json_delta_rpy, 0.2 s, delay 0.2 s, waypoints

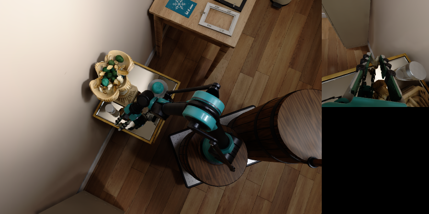R 695 -345 81, 74 23 -63, 29 -96 0, 27. Camera 523 -132 1294, -7 -19 -98, -94 33 0

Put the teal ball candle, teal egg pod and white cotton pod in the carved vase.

{"arm": {"position": {"x": -31.4, "y": 25.3, "z": 93.7}, "rotation": {"roll": -0.2, "pitch": -0.8, "yaw": -9.7}, "grip": 0.21}}
